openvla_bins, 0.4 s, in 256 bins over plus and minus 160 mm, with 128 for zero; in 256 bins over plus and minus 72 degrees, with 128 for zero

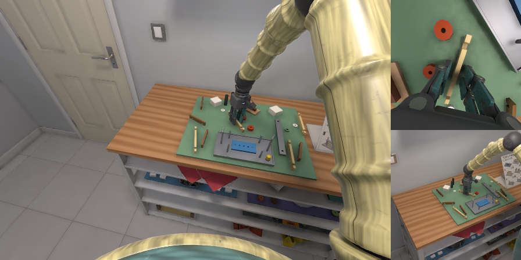R 214 -58 921, 0 72 70, -94 24 -25, 29. Base. Camera 641, 0 -72 -70

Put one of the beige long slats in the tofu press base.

128 128 128 128 129 129 1 128 128 128
